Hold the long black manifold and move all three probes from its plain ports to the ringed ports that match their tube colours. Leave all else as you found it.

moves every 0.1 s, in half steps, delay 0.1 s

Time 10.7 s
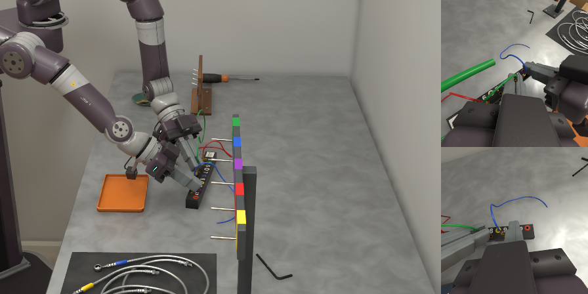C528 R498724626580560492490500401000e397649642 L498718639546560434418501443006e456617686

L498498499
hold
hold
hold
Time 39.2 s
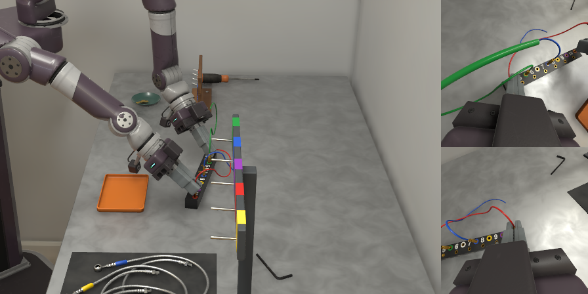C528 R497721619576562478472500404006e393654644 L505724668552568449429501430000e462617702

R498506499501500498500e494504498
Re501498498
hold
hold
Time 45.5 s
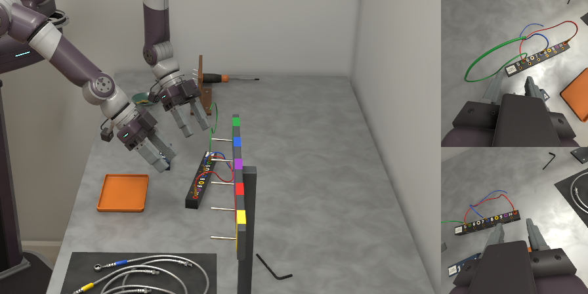C528 R480706624568571481472500404050e385625646 L494710679546577455429501430050e456597707

L475464522506500508500
L487482509503500503500
hold
hold
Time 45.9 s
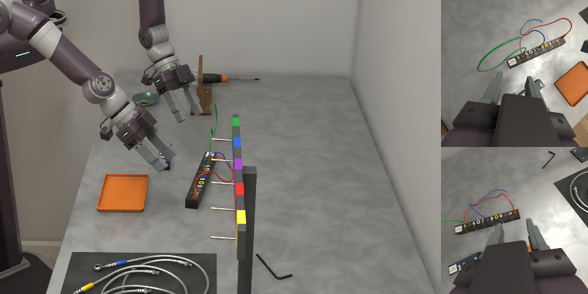C528 R480706624567571481472500404050e385625646 L491705682543579457429501430050e454591709

hold
hold
R496496501
R494496500 L496498501
R494496500
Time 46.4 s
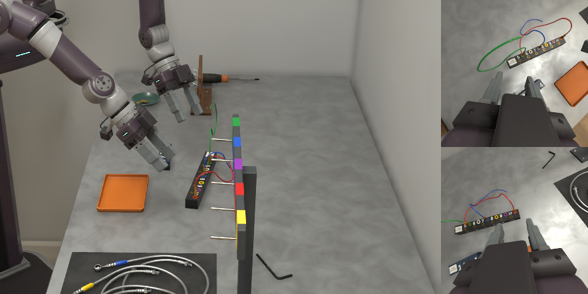C528 R480706624567571481472500404050e385624646 L491705682543580457429501430050e454591709

hold
hold
hold
hold
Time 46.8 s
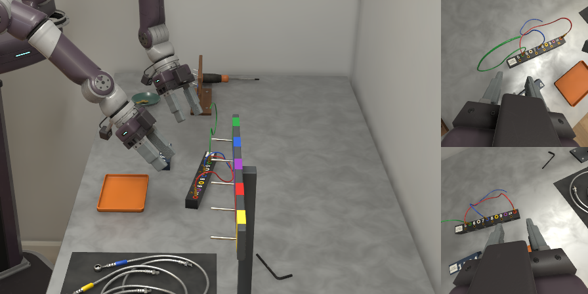C528 R479706624567571481472500404050e385624646 L491705682543579457429501430050e454591709

hold
hold
hold
hold
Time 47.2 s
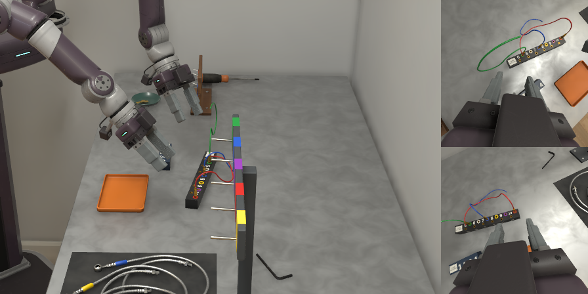C528 R479706624567571481472500404050e385624646 L491705682543579457429501430050e454591709

done
